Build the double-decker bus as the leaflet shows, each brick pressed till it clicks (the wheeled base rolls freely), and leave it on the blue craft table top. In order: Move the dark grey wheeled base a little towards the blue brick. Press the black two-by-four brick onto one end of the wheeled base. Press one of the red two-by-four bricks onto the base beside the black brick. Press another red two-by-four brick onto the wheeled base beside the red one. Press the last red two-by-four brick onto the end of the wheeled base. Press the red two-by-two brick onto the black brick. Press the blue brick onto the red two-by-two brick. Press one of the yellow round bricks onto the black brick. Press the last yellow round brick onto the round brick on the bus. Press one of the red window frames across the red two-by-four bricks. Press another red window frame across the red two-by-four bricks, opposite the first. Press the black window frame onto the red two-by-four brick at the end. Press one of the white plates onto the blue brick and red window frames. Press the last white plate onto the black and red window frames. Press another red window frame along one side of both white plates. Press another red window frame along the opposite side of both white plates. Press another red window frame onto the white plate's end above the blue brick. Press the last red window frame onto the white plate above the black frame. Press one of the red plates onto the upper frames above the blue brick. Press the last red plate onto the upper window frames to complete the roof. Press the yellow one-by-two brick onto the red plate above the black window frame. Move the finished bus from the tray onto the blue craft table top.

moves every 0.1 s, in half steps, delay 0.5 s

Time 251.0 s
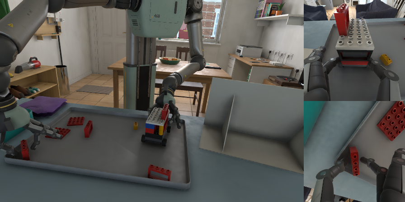C522 R403596366510599508581488557026t500477645i523599632m500521647r477603629e410481424 L514591416480543412404507526058t500540645i523423645m500464647r477422645e576550540

Rt500505500m500494500
Rt500505500m500494500
Rt500505500m500494499
Rt500505500
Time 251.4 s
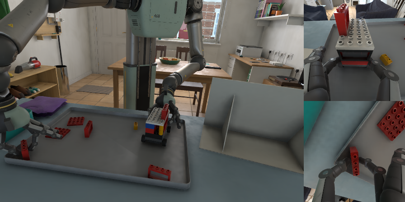C522 R403596366510599508581487557014t500483645i523599633m500514647r477603629e411481424 L514591416480543412404507526058t500540645i523423645m500464647r477422645e576550540

Rt500505500
Rt500502499m500495498
Rt500506497i500501499m500488495r500497503
Rt500510494i500498502m500481490r500494505
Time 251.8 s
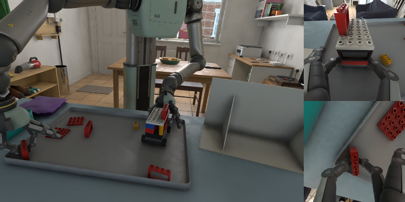C522 R403596366510599508581488557002t500488645i523599633m500507647r477603629e411481424 L514591416480543412404507526058t500540645i523423645m500464647r477422645e576550540

Rt500512494i500495504m500481490r500494505
R503496504i500494504m500481490r500494505
R506488506i500494504r500494505
R516476508i500495504r500494505
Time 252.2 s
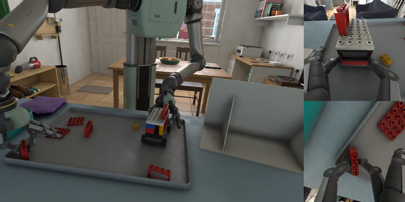C522 R403596366510599508581488557000t500490645i523599633m500506647r477602629e411481424 L514591416480543412404507526058t500540645i523423645m500464647r477422645e576550540

R531464514500506500500i500493504r500494504
R545458522500514500500
R566452528500518500500i500496502r500497502
R583450535500520500500i500496502r500495503
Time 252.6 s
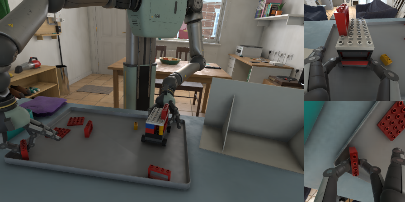C522 R404594366510599508581487557000t500490644i523591638m500504646r477594636e410481424 L514591416480543412404507526058t500540645i523423645m500464647r477422645e576550540

R593454538500522500500i500495502
R599458539500524500500
R599462539500522500500i500496502r500497501
R599464539501522498500
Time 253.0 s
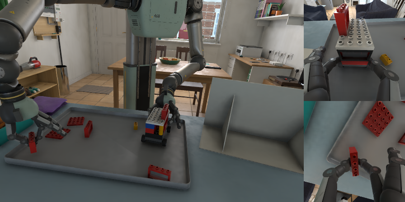C522 R414587370510599506586488550000t500490644i523585642m500504646r477589640e402475429 L514591416480543412404507526058t500540645i523423645m500464647r477422645e576550540

R598466541503522499500i500498501r500497501e506490492
R598466541502522501500r500496502e516488483
R599464539500524500500r500495502
R601466540501524498500
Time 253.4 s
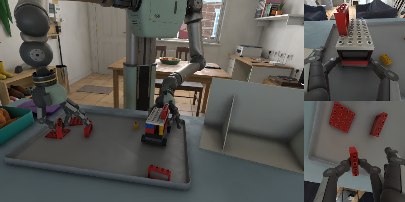C522 R435578378511599504593488535000t500490644i523580644m500504646r477584642e397472433 L514591416480543412404507526058t500540645i523423645m500464647r477422645e576550540

R601466540501522498500
R601466540500522500500
R603466541500524500500
R601470540500524500500
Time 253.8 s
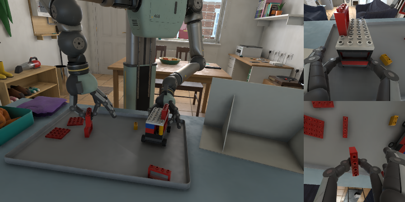C522 R456571386511599502598488519000t500490644i523578645m500504646r477580644e399470431 L514591416480543412404507526058t500540645i523423645m500464647r477422645e576550540

R600480542501522498500e564496457
R600488542501522498500e569494459
R584506533501524498500
R566522526500522500500
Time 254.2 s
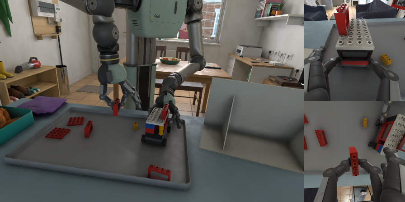C522 R478564394512599500599488502000t500490644i523578645m500504646r477578645e407469424 L514591416480543412404507526058t500540645i523423645m500464647r477422645e576550540

R539528516500518500500
R519526510501514498500
R506516506
hold
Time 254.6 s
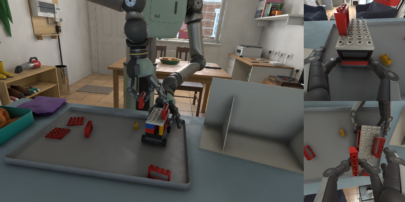C522 R499562402512599499598488485000t500490644i523578645m500504646r477578645e421469416 L514591416480543412404507526058t500540645i523423645m500464647r477422645e576550540

R502498501498500499500
hold
R501498503
hold
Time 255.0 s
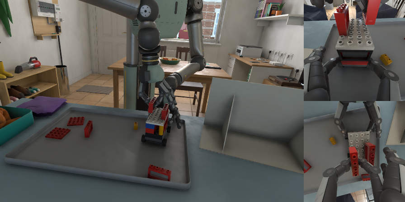C522 R504568404512599498596488475000t500490644i523578645m500504646r477578645e427471414 L514591416480543412404507526058t500540645i523423645m500464647r477422645e576550540

hold
R501506503498500499500
R502514505
R500514504499500497500
R501510503
R501506503
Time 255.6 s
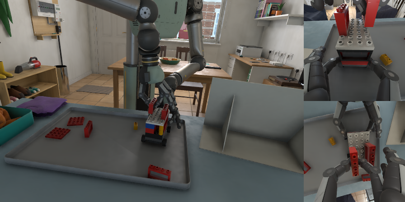C522 R504568404513599497596487475000t500490644i523578645m500504646r477578645e427472414 L514591416480543412404507526058t500540645i523423645m500464647r477422645e576550540

R501504503
R500500504
R499500506
R498500504
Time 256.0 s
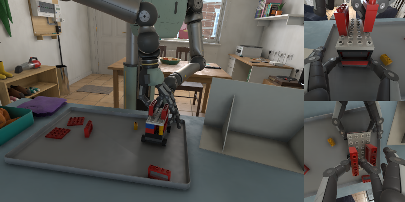C522 R504570404514599497596486475000t500490644i523578645m500504646r477578645e426473414 L514591416480543412404507526058t500540645i523423645m500464647r477422645e576550540

R496500503
R498500499
R501500498
R504500500
